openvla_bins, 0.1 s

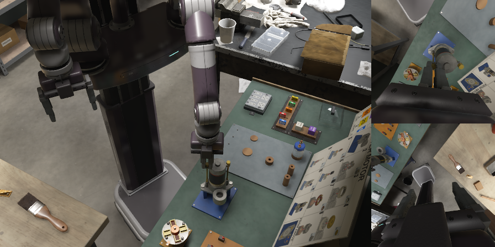R -285 -36 934, 3 68 73, -93 29 -23, 94. L 67 124 1152, 4 69 72, 100 3 -8, 11. Base. Camera 1119, -4 -68 -73

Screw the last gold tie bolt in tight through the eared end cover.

128 128 128 128 128 128 255 128 128 128 130 157 159 25 128 128 128
